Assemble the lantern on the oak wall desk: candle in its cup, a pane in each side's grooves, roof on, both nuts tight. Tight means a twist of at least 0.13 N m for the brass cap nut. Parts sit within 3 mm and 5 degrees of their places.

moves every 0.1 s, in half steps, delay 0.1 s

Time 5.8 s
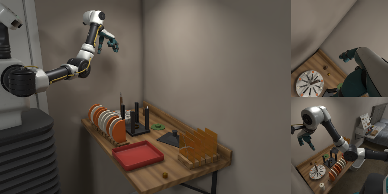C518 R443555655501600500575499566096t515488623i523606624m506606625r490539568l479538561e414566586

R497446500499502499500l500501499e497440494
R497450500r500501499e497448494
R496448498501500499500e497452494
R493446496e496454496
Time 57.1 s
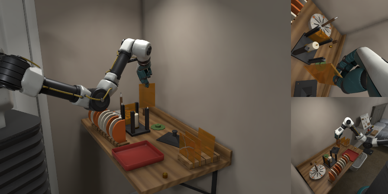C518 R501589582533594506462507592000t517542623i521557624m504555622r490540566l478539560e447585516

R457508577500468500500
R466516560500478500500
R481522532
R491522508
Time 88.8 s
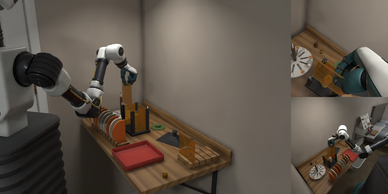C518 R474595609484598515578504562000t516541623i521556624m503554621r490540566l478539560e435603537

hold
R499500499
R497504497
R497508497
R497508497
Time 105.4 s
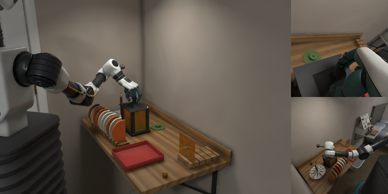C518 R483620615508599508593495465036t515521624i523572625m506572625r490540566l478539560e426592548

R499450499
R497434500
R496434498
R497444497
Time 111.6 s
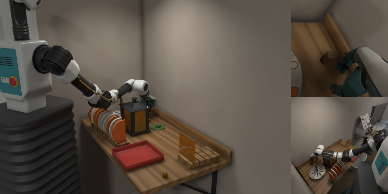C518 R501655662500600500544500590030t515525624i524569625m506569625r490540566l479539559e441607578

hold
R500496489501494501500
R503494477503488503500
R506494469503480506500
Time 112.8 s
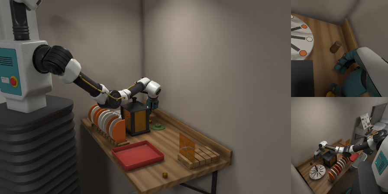C518 R505655649488599500503500600030t515525624i524569625m506569625r490540566l479539559e455604569

R503496477500486506500
R500496486
R499496493500498500500
hold
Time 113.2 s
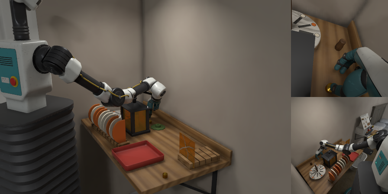C518 R506655645484599499492499600030t515525624i524569625m506569625r490540566l479539559e459602568

hold
R500496492500506503500
R503496483498510504500
R502498479498510507500
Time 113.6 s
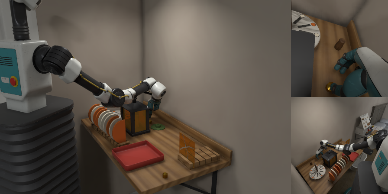C518 R506655643483598499495500600030t515525624i524569625m506569625r490540566l479539559e459603566

R502498482500508506500
R500496489
R499496496499502501500
hold
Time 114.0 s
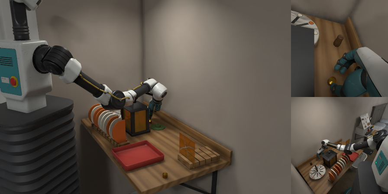C518 R507655641480598500499500600030t515525624i524569625m506569625r490540566l479539559e460604564

R497496500500500500500
hold
R497502497
R496514498
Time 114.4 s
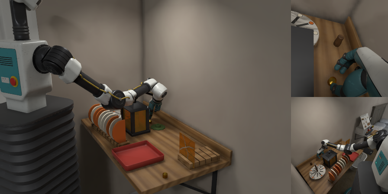C518 R507655641480598500499500600030t515525624i524569625m506569625r490540566l479539559e460604564

R494526500
R496530501
R497526500501500499500
R497518500
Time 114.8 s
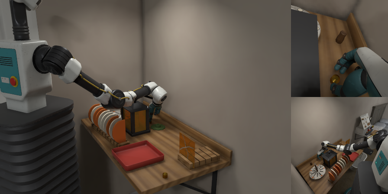C518 R507661641479598500499500600030t515525624i524569625m506569625r490540566l479539559e459603565

R496510498
R496502498
hold
hold
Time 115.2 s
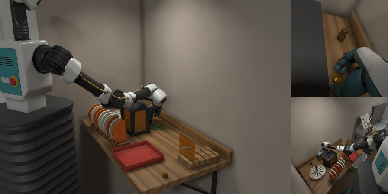C518 R507664641480598500499500600030t515525624i524569625m506569625r490540566l479539559e459603566

Rt500506500i500495500m500495500
hold
Rt500506500i500494500m500495500
R499496499t500505500i500494500m500495500
Rt500505500i500494500m500495500
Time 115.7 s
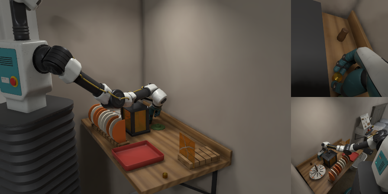C518 R507664641480598500499500600019t515530625i524563626m506564625r490540566l479539559e459603566

Rt500500499i500494500m500499500
Rt500505499i499498499m500498499
Rt501510497i499497498m500497498r500501498l500500498
R497498500t501512497m500496498r500500497
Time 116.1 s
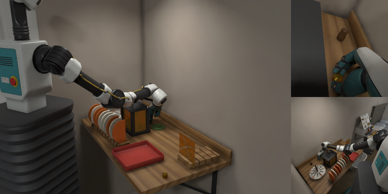C518 R507664641480598500499500600016t515530625i524560626m506562626r490540566l479539559e459603566

R497494500t501509497r500500497l501500497
R497480500t501508498i499496499r500500497
R496462498r500500497l501501498
R496444498r500500497l500500498
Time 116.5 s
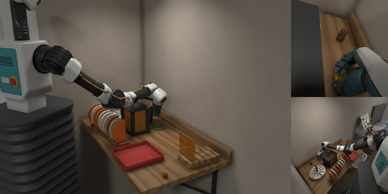C518 R507660641480598500499500600015t515532624i524561625m506562625r490540562l479540556e459604565

R497434497r500500497l500500498
R497440497t501509497l500500498
R499456499i499495498r500501497l500501498
R497474500m500495498l500501498
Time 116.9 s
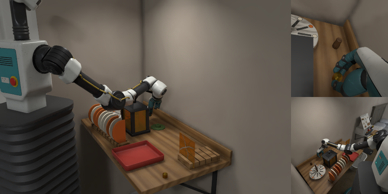C518 R507650641480598500499500600015t515532624i524561626m506562625r490540559l479540554e460604563

Rl500501498
Rr499501499
Rt501510498l500501499
Rr500501499
R497490500r500501499
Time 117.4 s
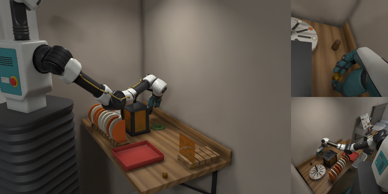C518 R507648641480598500499500600015t515532624i524561625m506562625r490542557l478542551e461604563

R497478500t501510497i499495499r500502499e501478501
R497460500t501511497m500494498e501458501
R497444500e501444501
R496444498e501446501
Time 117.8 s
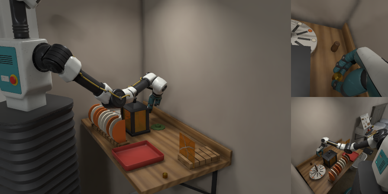C518 R507644641480598500499500600014t515532624i524561625m506562625r490543556l478542551e461600563

R496450498e501450501
R497458497e501452501
R497472497e500456503
hold
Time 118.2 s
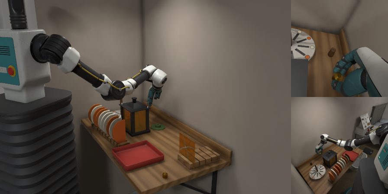C518 R507634641480598500499500600014t515532624i524561626m506562625r490543556l478542551e460590563

hold
hold
R497494500
hold
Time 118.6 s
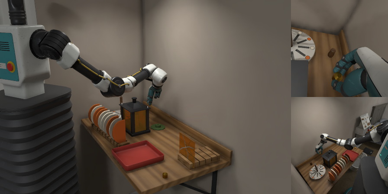C518 R507633641480598500499500600014t515532624i524561626m506562625r490543556l478542551e460587563

hold
R497482494500496500500
R496466487500494500500
R495450472500486500500
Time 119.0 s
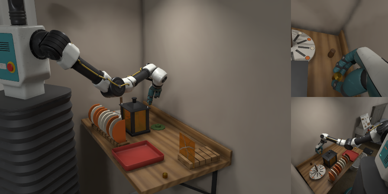C518 R507632640480598500498500600014t515532624i524561626m506562625r490543556l478542551e460587563

R491442453500478500500
R493442443500470500500
R492450439500464500500
R492454439499460501500
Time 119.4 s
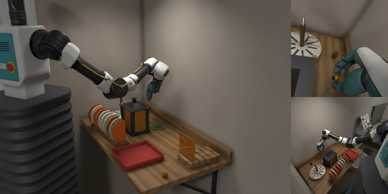C518 R506622632480598497484500599014t515532624i524561626m506562625r490543556l478542551e464587556

R490458438499460501500
R490460429499462501500
R488464418501464501500
R489482422501470501500
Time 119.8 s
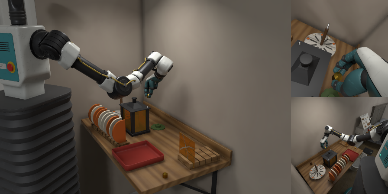C518 R505614619482598491458500591014t515532624i524561626m506562625r490543556l478542551e470584549

R492508439499480501500
R492526466499490501500
R495526489
R496518498
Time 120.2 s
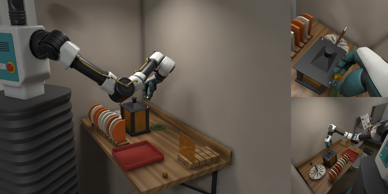C518 R503615606483598489444500583014t515532624i524561626m506562625r490543556l478542551e473584538

hold
hold
hold
R499496499
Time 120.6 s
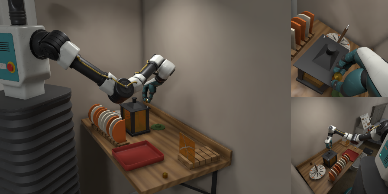C518 R503618606483598489444500583014t515532624i524561626m506562625r490543556l478542551e472584538

R499500499
R497504500
R497506500
R497508497
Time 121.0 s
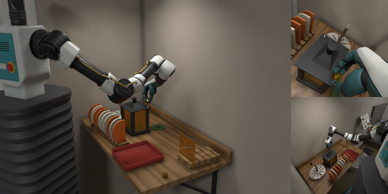C518 R503619606483598489444500583014t515532624i524561626m506562625r490543556l478542551e472585538

R497508497
R497506497
R497506500
R497506500
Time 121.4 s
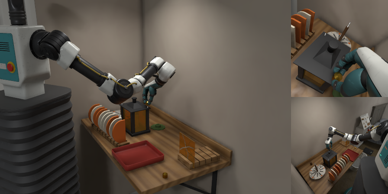C518 R503622606483598489444500583014t515532624i524561626m506562625r490543556l478542551e471585539

R497506500
R496504498
R496504498
R497504500
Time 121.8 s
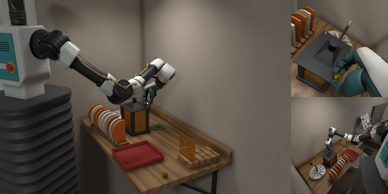C518 R503623606483598489444500583014t515532624i524561626m506562625r490543556l478542551e471586539

R497506500
R497504500
hold
hold
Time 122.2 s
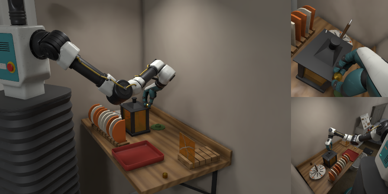C518 R503625606483598489444500583014t515532624i524561626m506562625r490543556l478542551e471586539

Rt500509497m500495498
Rt500504499i500498499m500498499
Rt500499500i500501500m500501500
Rt500498500i500503500m500503500
Rt500496500i500505500m500505500
Rt500495500i500506500m500505500r500499502l500499501
Rt500496500i500504500m500503500r500498506l501498505
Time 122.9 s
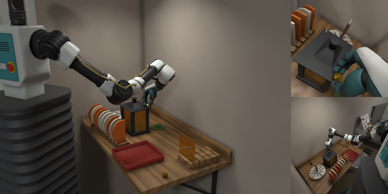C518 R504625606483598489444500583024t515528624i524566625m506567625r490543556l478542551e471586539

Rt500498500r500499504l500499503
Rm500499500r500498506l501499506
R496496498501500499500r500499505
R496496498504500493500l501499504
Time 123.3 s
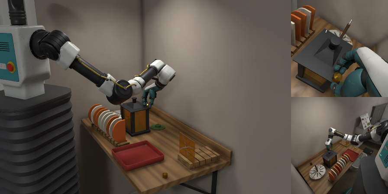C518 R503625606483598489444500583027t515526624i524568625m506568625r490541562l478540557e471586539

R496494498507500487500r500500502
R493494498510500485500r500500501
R493494498510500485500
R494494497510500485500
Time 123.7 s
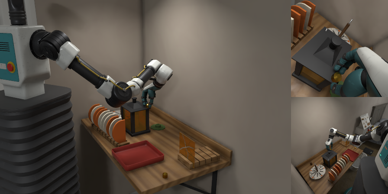C518 R503625606493600495444500583027t515526624i524568625m506567625r490540566l479539559e470588532

R496496498507500487500
R496496498506500492500
hold
R497496500501500499500
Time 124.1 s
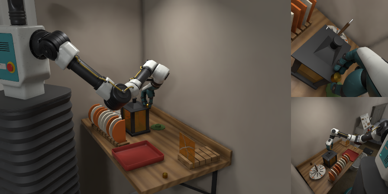C518 R503624606500600500444500583027t515526624i524568625m506567625r490540566l479539559e470588528

hold
hold
R497498500500488500500t500502500i500498500m500499500
R497498500500472500500t500505499i499497499m500498499
R497496500500440500500t500501500i499499500m500499500
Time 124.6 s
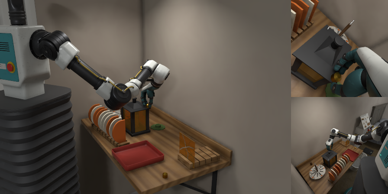C518 R503625606500600500437500577024t515528624i524566625m506566625r490540566l479539559e470588531

R497496500500418500500
R494496503500436500500
R496496501
hold
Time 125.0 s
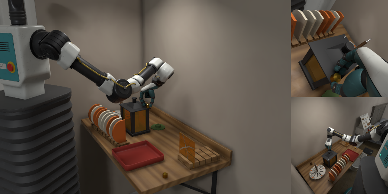C518 R503625607500600500411500546024t515527624i523567625m506566625r490540566l479539559e469586545

hold
hold
R497496500
hold
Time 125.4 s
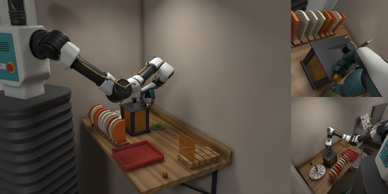C518 R503624606500600500411500546024t515527624i523567625m506566625r490540566l479539559e469586545

R497496503
hold
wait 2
R497500497t500505500i501495500m500495500
hold
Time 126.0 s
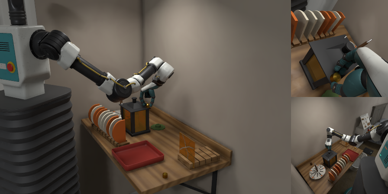C518 R503624607500600500411500546024t515527624i523566625m506566625r490540566l479539559e469586545

R497500500500508500500t500505500i500495500m500495500
R497498500500522500500t500502499i499499499m500500499
R497496500501554499500t500507498i499498499m500498499r500500499l500500499
R497496497500584497500t501511497i499497499m500497498r500500497l500500497
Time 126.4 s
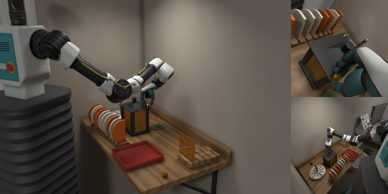C518 R503625607500600500415500552017t515530625i524562625m506562625r490540566l479539559e469587543

R496496498500600500500t501509497l501500497
R496496498500602500500t502509497i499495498m500496498r500500497
R494496500503600500500r500500497l501501498
R496494501501598499500t503510497i499494498m499495498l500500498
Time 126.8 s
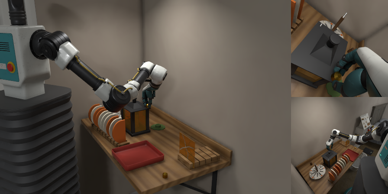C518 R504625606500600499465501593015t514532624i523562625m506561625r490540563l479539556e468589522

R496494501501600499500t503510498r500500497l500500498
R496494501501602499500l500500498
R497494503501604499500m500496499r500501497l500501498
R497494503500606497500
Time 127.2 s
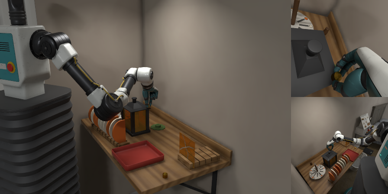C518 R503625606499600500534501594014t514532624i523562625m506561624r490540559l479540554e459596515

R497494503499604499500
R497494503499602499500t503510497r499501498l500501499
R498494504499604499500
R500494503499604499500
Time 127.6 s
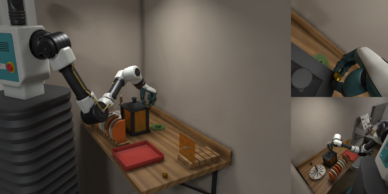C518 R503625606499600500589501546014t514532624i523562625m506560625r490541557l479541552e441608533

R499494501497604500500
R499494501497604500500
R499494501497604500500
R499494501499600499500
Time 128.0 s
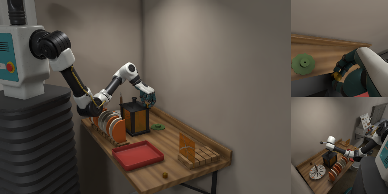C518 R503625606499600501597501475014t514532624i523562625m506560625r490542556l478541552e434607554

R499494501497566497500
R499492501497528500500
hold
hold
